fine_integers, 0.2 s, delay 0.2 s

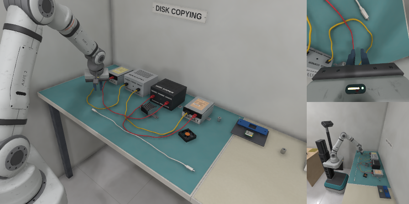R 552 299 92, 18 30 -94, -86 51 0, 17. Base. Camera 44 -546 637, 63 56 -54, 70 -72 7
55192,29921,9165,-13962,24529,2471,1670,0,0,0

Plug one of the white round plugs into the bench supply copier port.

49312,25032,7538,-19345,21080,3421,1670,-7,0,0
